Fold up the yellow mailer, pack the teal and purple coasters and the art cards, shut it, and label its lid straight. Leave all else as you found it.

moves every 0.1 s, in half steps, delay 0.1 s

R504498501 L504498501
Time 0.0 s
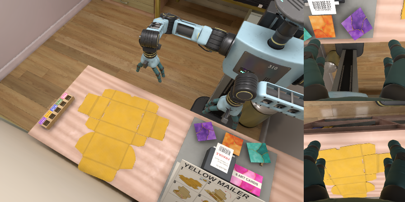C561 R499680387500600500586500450112t519434631i519566631m481566631r481434631e522658452 L573669322500600500414500551112t519566631i519434631m481434631r481566631e646626303

B500498500
B499493500
B498486501
L499500504 B496479501
B495473502
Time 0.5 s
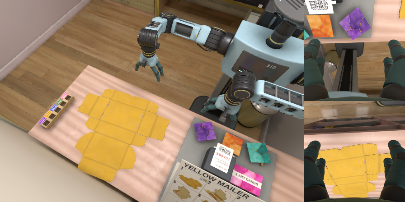C561 R495680390500600500586500450112t519434631i519566631m481566631r481434631e518658455 L569669325500600500414500550112t519566631i519434631m481434631r481566631e642626306

R499500504 B495466502
B494460502
B493455502
B492451503
B492447503
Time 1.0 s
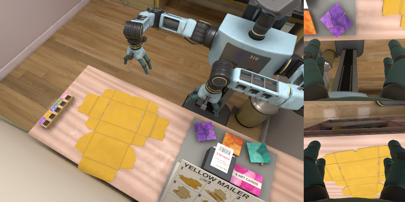C561 R478680403500600500587500450112t519434631i519566631m481566631r481434631e500658468 L552669338500600500413500550112t519566631i519434631m481434631r481566631e626626320

B491443503
B491440503
B490439504
B490438504
B490438503
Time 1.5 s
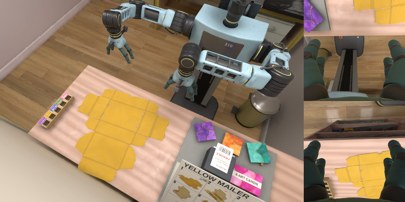C561 R452680421500600500587500452112t519434631i519566631m481566631r481434631e474658487 L528669358500600500413500548112t519566631i519434631m481434631r481566631e602626341

B491438503
B491440503
B491442503
B491445503
B492448503
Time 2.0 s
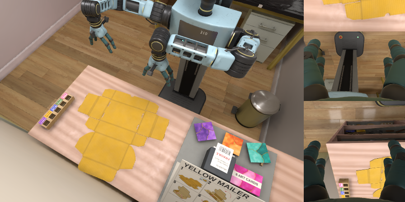C561 R427680439500600500588500453112t519434631i519566631m481566631r481434631e448658505 L503669377500600500412500548112t519566631i519434631m481434631r481566631e578626360

B492452503
B493458503
B494464502
B495469501
B496475501
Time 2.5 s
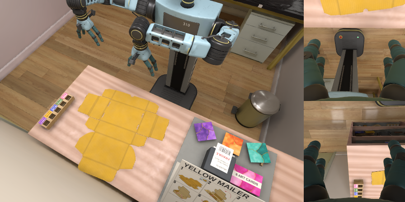C561 R410680452500600500588500453112t519434631i519566631m481566631r481434631e430657517 L487669390500600500412500547112t519566631i519434631m481434631r481566631e561626374

B497482501
B499490501
hold
hold
hold
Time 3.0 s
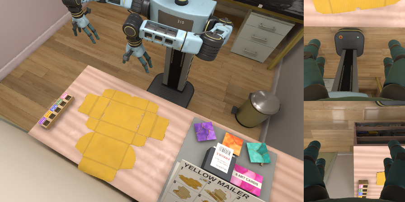C561 R406680454500600500589500454112t519434631i519566631m481566631r481434631e426657520 L483669392500600500411500547112t519566631i519434631m481434631r481566631e557626377

hold
hold
hold
hold
hold
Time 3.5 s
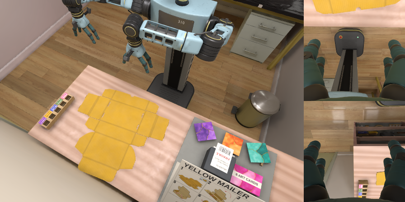C561 R406680454500600500589500454112t519434631i519566631m481566631r481434631e426658520 L483669392500600500411500547112t519566631i519434631m481434631r481566631e557626377

hold
L500500506503502503500
L493504519514506508500
L484506537531512516500e505520487
L473506555549518527500e509532480
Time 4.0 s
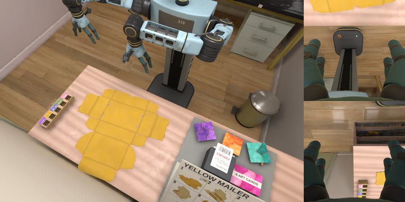C561 R406680454500600500589500454112t519434631i519566631m481566631r481434631e426658520 L481670395497600506413494549112t519566631i519434631m481434631r481566631e558627376

L463498573567520538500e517544473
L451480586582520552500e523560467
L441450586596516568500e530574462
L433416569607504581500e539586461
L427380533614488594500e551602462
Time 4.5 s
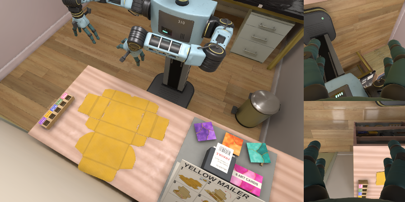C561 R406680454500600500589500454112t519434631i519566631m481566631r481434631e426658520 L471664412469575558431440541112t519566631i519434631m481434631r481566631e562638370

L428354473617464598500e560614466
L434348396618436596500e569622472
L450370309616408586500e579628481
L474424227611380566500e589630492
L506508165605362535500e598630505
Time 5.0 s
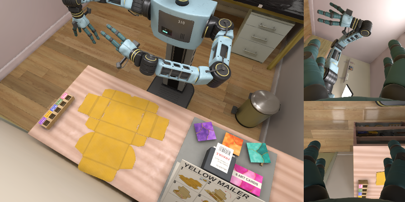C561 R406680454500600500589500454112t519434631i519566631m481566631r481434631e426658520 L456635392420487558485410459112t519566631i519434631m481434631r481566631e576660364

L533592157599358499500e589616515
L537642214604378465500e560582516
L532662289610402444500e528544511
L541660343614416436500e508502500
L562652373614418436500e502478494
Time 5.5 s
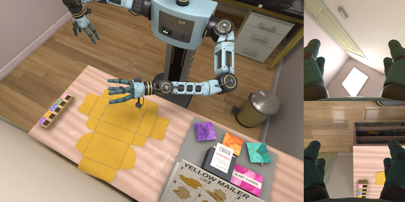C561 R406680454500600500589500454112t519434631i519566631m481566631r481434631e426658520 L460657336404495471528456415112t519566631i519434631m481434631r481566631e587674366

L594640390606414441500e503460488
L622624412597408444500e503456488
L643608436586408448500e503454488
L651588460575410451500e503456490
L651568481563414454500e500458492
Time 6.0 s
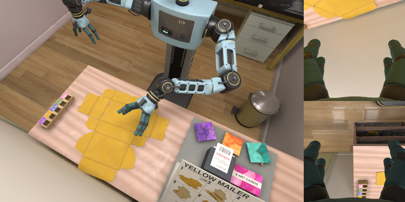C561 R406680454500600500589500454112t519434631i519566631m481566631r481434631e426658520 L483683317442556441568494427112t519566631i519434631m481434631r481566631e589667364

L646550496552420458500e498462493
L634534508543428462500e497466495
L616520514533438467500e501468496
L597510515526450472500
L575504513518462478500
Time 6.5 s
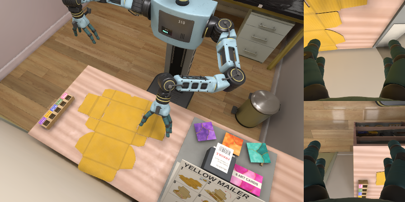C561 R406680454500600500589500454112t519434631i519566631m481566631r481434631e426658520 L509691318487582444593490463112t519566631i519434631m481434631r481566631e590660363

L553500512512474485500
L531498508
L515498504503492495500
L508498502
hold
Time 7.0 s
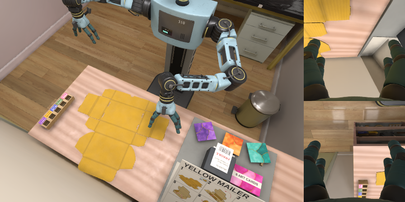C561 R406680454500600500589500454112t519434631i519566631m481566631r481434631e426658520 L515691319499585448595485474112t519566631i519434631m481434631r481566631e590659363

hold
hold
hold
hold
L504498501
hold
L506498502
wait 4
R502500501
R500502500498502499500
R497506495498504499500
